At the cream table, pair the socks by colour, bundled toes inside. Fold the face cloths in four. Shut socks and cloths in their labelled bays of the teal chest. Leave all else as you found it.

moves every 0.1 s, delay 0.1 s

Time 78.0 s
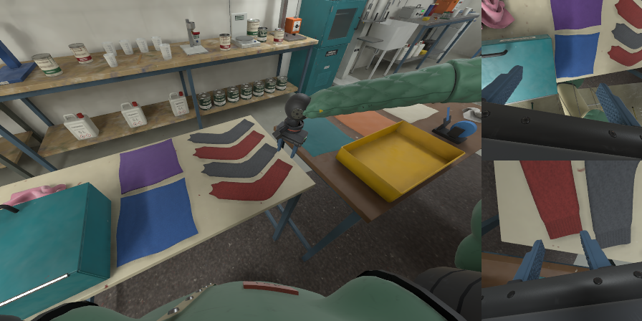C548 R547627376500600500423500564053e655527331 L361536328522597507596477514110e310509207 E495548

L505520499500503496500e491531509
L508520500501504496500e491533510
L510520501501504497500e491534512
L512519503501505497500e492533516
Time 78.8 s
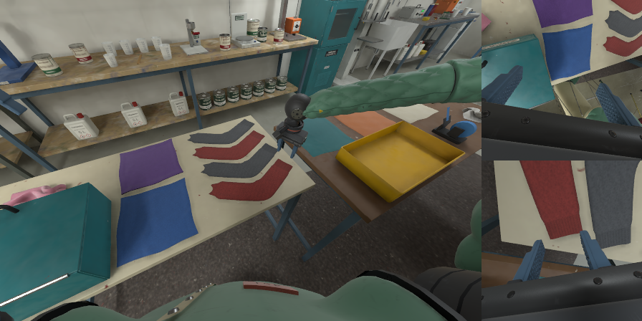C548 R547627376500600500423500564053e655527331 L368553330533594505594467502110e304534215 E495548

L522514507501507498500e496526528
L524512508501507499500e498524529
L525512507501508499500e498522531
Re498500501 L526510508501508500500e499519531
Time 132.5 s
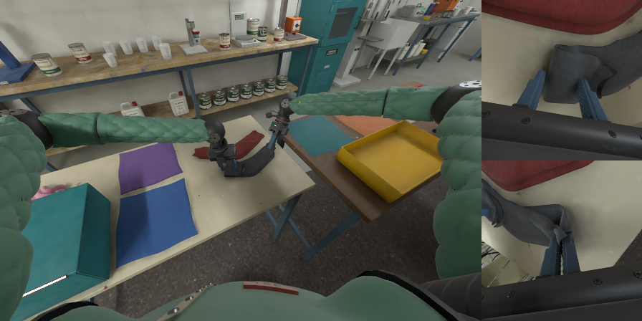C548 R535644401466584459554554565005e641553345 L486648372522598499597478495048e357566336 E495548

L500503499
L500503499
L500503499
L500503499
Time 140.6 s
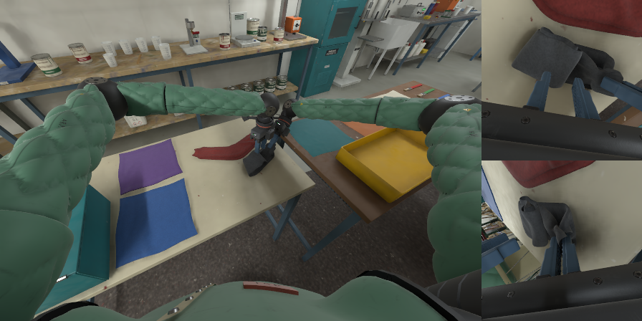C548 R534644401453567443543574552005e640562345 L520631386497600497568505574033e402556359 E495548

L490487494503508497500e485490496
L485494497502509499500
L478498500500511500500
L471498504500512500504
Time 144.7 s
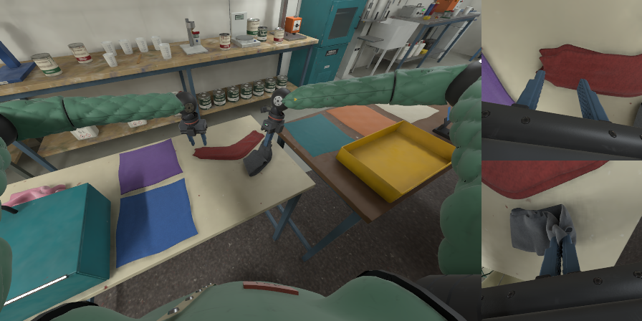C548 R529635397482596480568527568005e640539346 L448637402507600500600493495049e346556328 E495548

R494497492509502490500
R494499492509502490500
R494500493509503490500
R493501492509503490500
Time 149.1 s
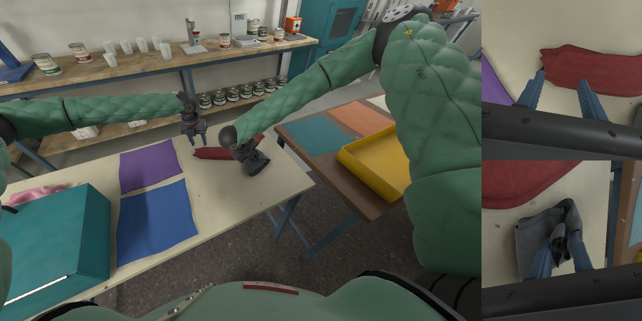C548 R516640384548581534566441546026e591522367 L449638402507600500600493495049e346556328 E495548

R489499491498500503500
R488496490497500504500
R489494491497500505503
R492492494496500506500
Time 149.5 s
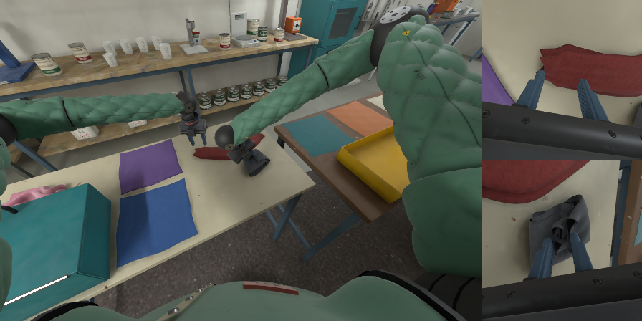C548 R511640380545584531569445548026e590523367 L449638402507600500600493495049e346556328 E495548

R495491496495500506500
R496484499494499508500e520493493
R496479501493498510504
R496479503492497510500
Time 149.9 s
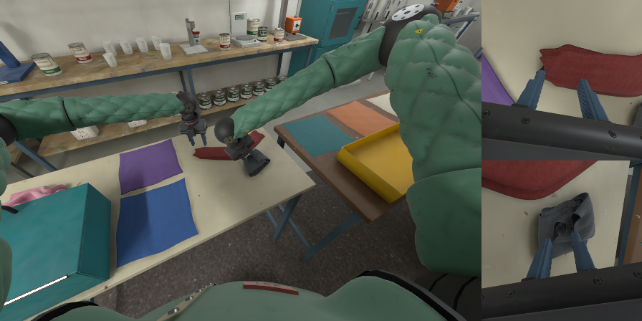C548 R508635379537590525573455552029e596521365 L449638401507600500600493495049e346556328 E495548

R496482506492497510500 L501500499
R498486512492497510500
R502491519493496509504
R506493527493496508500
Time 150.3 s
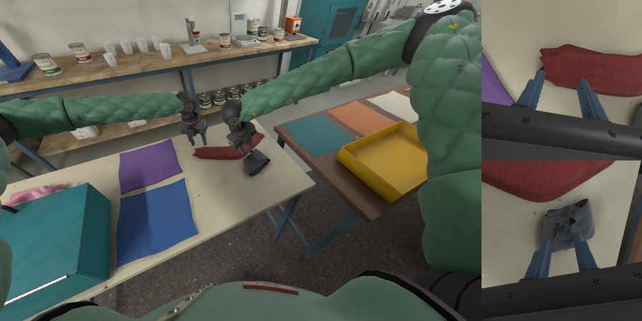C548 R506626382522596516576473559033e607520362 L449637402507600500600493495049e346556328 E495548

R509493533493496508500e521509493
R511495536494495508500e518510494
R512497538494495509503e516513495
R512498537494496508500
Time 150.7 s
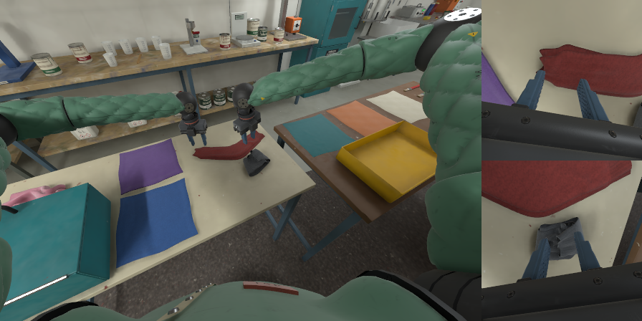C548 R509624396510599507574488566037e616524358 L449638402507600500600493495049e346556328 E495548

R511498535495496507500
R510502531496496505500
R510506530498497503503
R510510530499497502500
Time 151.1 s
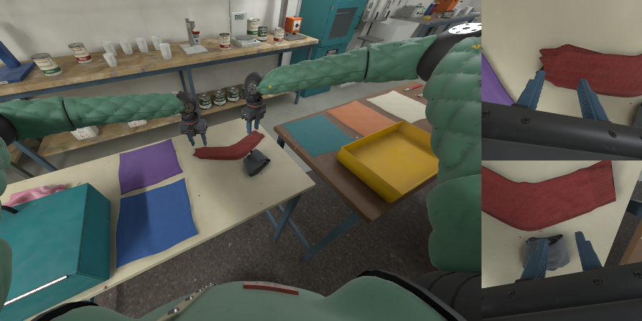C548 R514623411500600499570501571040e621529357 L449638401507600500600493495049e346556328 E495548

R510514529499497501500
R510518529499497501500
R509520528499497501503e489516507
R509520525499497502500e489516507
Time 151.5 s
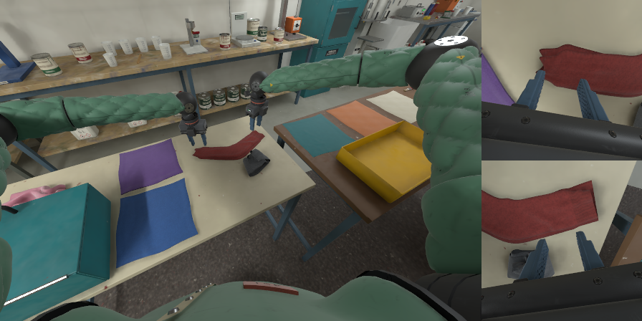C548 R518629424498600496567504574043e619535359 L449638401507600500600493495049e346556327 E495548

R507518521
R506515515500498501500
R504511510
R502506505
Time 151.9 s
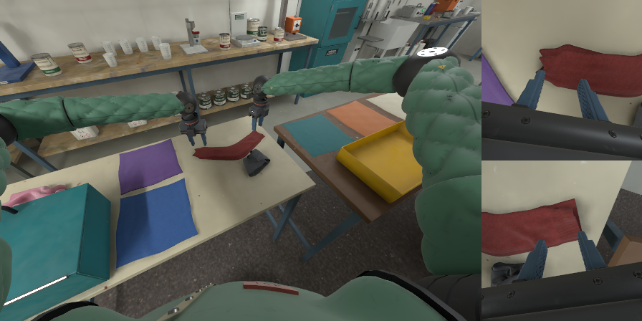C548 R521636433496600494564507576046e616541360 L449638401507600500600493495049e346556327 E495548

hold
hold
hold
hold
R501503499 L500503499
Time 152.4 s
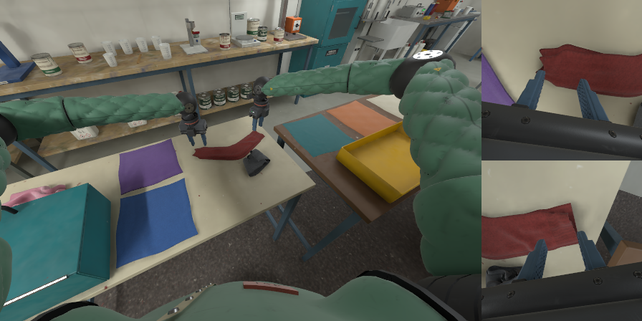C548 R521638435496600495564507577046e615542361 L449638401507600500600493495049e346556327 E495548

R501505499499500501500 L499506499
R502509499 L497509498499500499500
R502511499499500501500 L496512498
R502514498498500501500 L496515498500500498500
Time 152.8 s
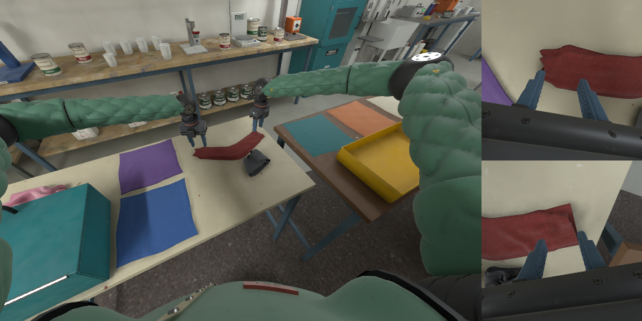C548 R522640435495600494564508577046e616543361 L448640401508600500600492495049e346557327 E495548

R502516498498500502500 L496516498500500498500
R502516499498500502500 L495515498500500498500
R502513499499500501497 L496513498
R501510498499500501497 L497510498500500499500
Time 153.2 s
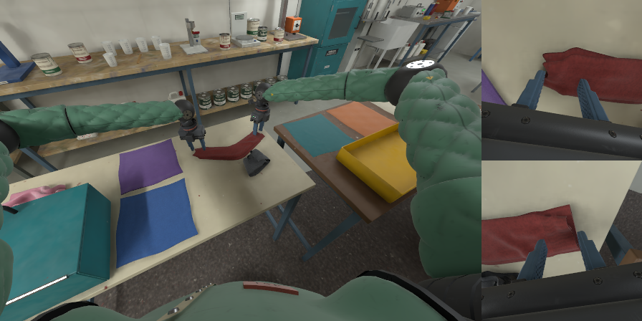C548 R522646434493599491563512576046e616548361 L446646401510599499599490495049e344561325 E495548

R501507499499500501497 L498507498500500499500
R501504500 L499504499
R501501499
hold
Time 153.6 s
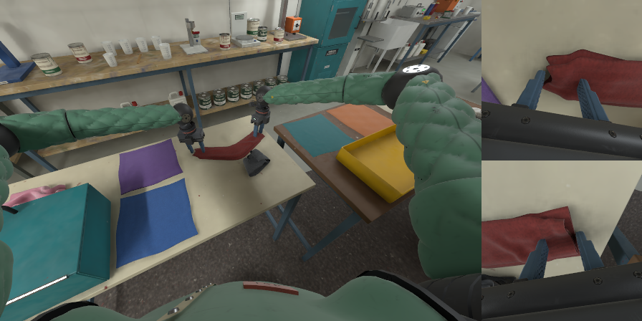C548 R523649434492599489563514576043e615550361 L445649400511599499599489495049e343563324 E495548

hold
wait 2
R500501499 L500501499
R500502499 L500502499
R500503499 L501503499
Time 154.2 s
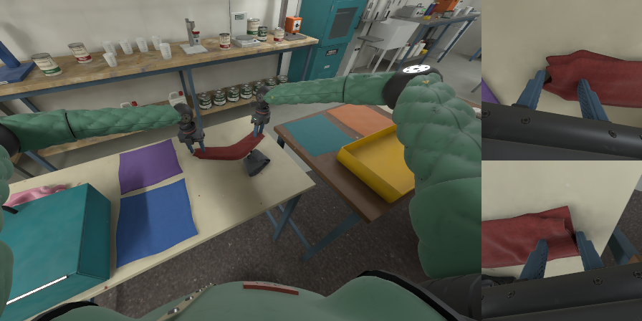C548 R523649434492599489563514576043e616550361 L445649400511599499599489495049e344563324 E495548

R500504499 L501503499
R500504499 L501503499
R500504499 L500503499
L500503499
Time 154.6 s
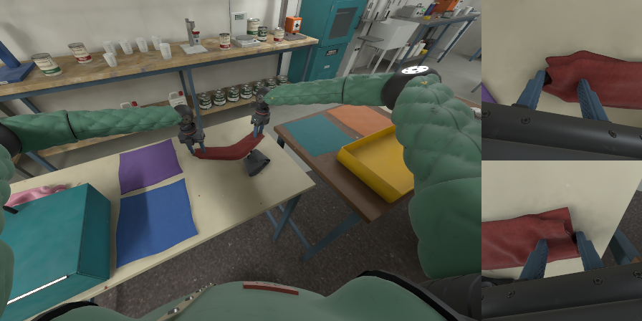C548 R523650434492599489563513576043e615551361 L445651400511599499599489495049e344564325 E495548

L500504499
R500504498500500500496 L501504499500500500494
R499504497 L503503499
R498504496500500501494 L504503499500500499490
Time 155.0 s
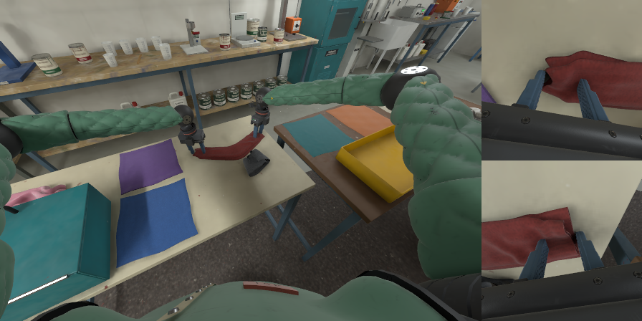C548 R523651435492599490564513576039e615551362 L445651401511599499599489495049e344564325 E495548

R497503495 L505502499500500499493
R498503495500499500493 L505502499500500500490
R498503495 L505502499
R498502495500500500494 L504502499500500500493
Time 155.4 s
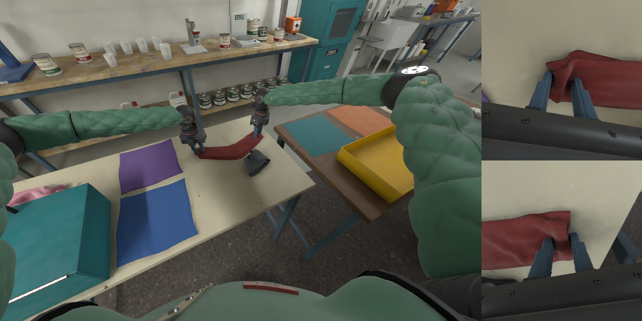C548 R522651434492599490563513576026e615551361 L447651401511599499599489495030e345564326 E495548

R498502495 L504502499
R498503495499500501494 L504502498500500499493
R498503496 L505502498
R498502496500500500495 L504502499500500500494
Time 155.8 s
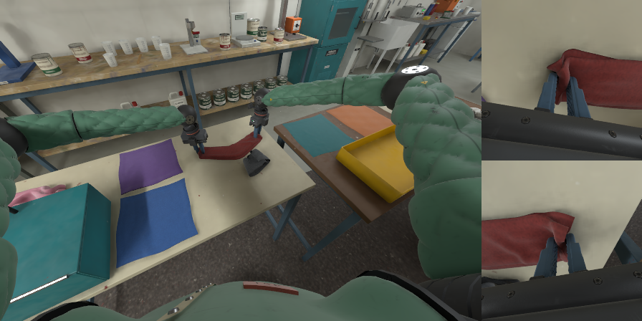C548 R521651432492599490563513576015e615551361 L448651401512599499599488495016e346565326 E495548

R497503495 L505502499
R498503496500500500495 L503503499500500500495
R499503497500500500495 L502503499500500500495
hold
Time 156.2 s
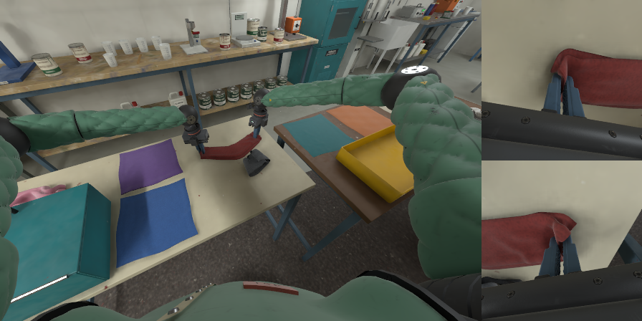C548 R520651431492599490563513577006e615551361 L450651401512599499599488495006e346565327 E495548

hold
hold
L501502499500500500490
hold
R500504498 L501503499
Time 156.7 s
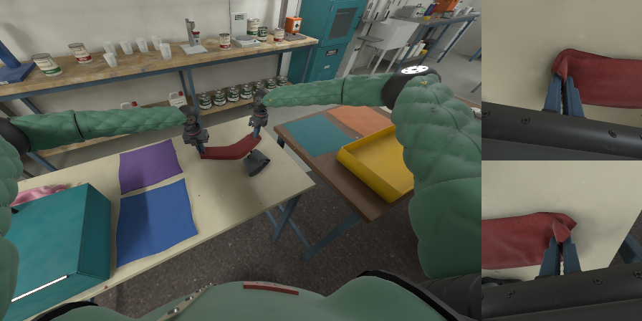C548 R520651431492599490563513577006e615551361 L450651401512599499599488495005e346565327 E495548

hold
hold
hold
R501503498
hold
R500504498
hold
hold
hold
hold
R500503498
hold
hold
R500504498
hold
hold
hold
R500503498
hold
hold
R501504498
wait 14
R500503498
hold
R500504498
hold
hold
hold
hold
hold
hold
hold
hold
R501503498499500500500 L501500498500500501500
R501502498498500501500 L501497498
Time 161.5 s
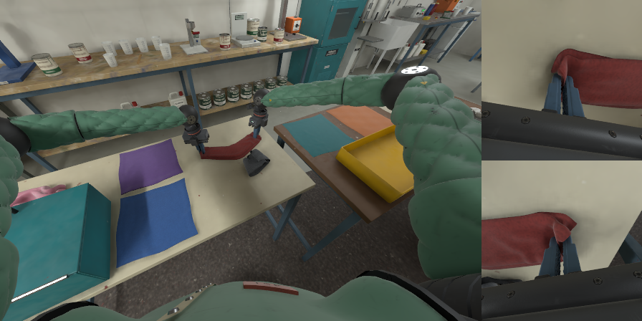C548 R520651431492599490563513577006e615551361 L450651401512599499599488495005e346565327 E495548

R500500499498500501500 L502492498501500502500
R501499499498500502500 L502488499501500503500
R500497498497500502500 L504486499500500503500
R501497498497500502500 L506486498500500504500
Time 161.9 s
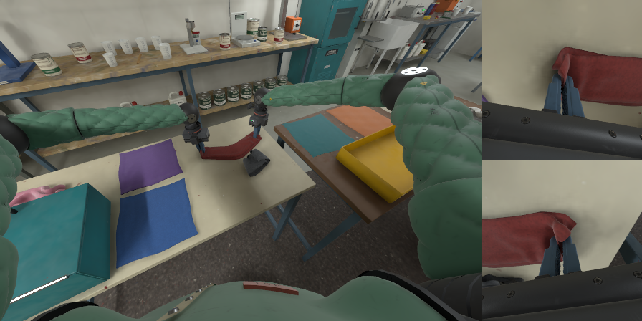C548 R520650431490599488563516576006e616551361 L451648400509600500599491495005e347563328 E495548

R500497499497500503500 L507486498500500505500
R500497499496501503500 L507487498501500505500
R500497499496500503490 L509489499501499506500
R499497499496500504500 L511490498500500508500
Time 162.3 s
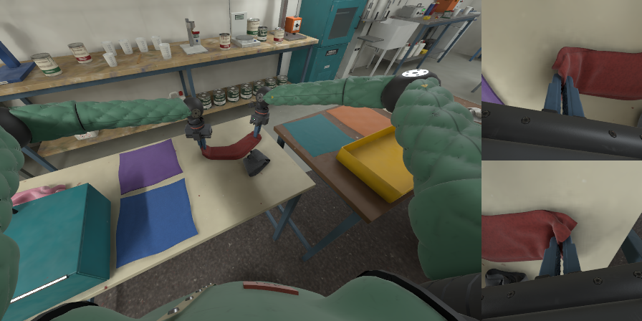C548 R520649431486597482562522575006e616553360 L453642400503600500600497495005e350560330 E495548

R500497499496500504500 L514490498500500508500e521487518
R500497498496500504500 L515491499500500508500
R500498498496500503500 L514494499500500508500
R499498498495500503500 L515496499501500508500
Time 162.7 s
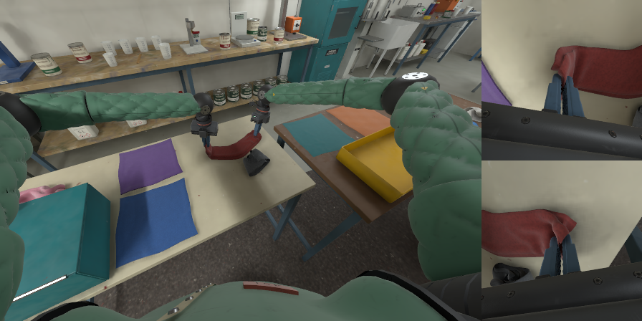C548 R520647431481595477561530574005e617555360 L458637399492600500600508495005e357554337 E495548

R499498498495500504500 L514500498501500508500
R499498498496500504500 L515501498500500509500
R500498499496500503500 L515501498500500509500
R499498499496500503500 L515502498501500509500
